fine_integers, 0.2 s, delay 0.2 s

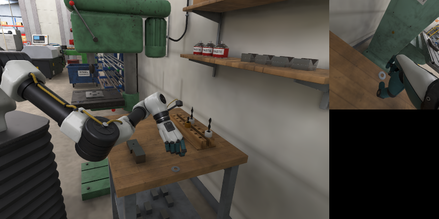R 308 -612 59, 9 -9 -99, -61 -79 1, 29, tips 16 17 107, 16 77 108, 6 44 74, -10 40 66, -22 39 60. Camera -329 -813 489, 87 35 -34, 38 -92 3
30825,-61235,5929,29231,-9878,1804,2881,1608,1686,10678,1605,7739,10760,620,4396,7399,-1016,3990,6605,-2168,3900,5959

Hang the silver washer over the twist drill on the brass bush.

27801,-62018,1141,28514,-11833,1996,2875,1618,1680,10671,1594,7722,10679,619,4395,7388,-1025,4014,6556,-2110,3916,5903
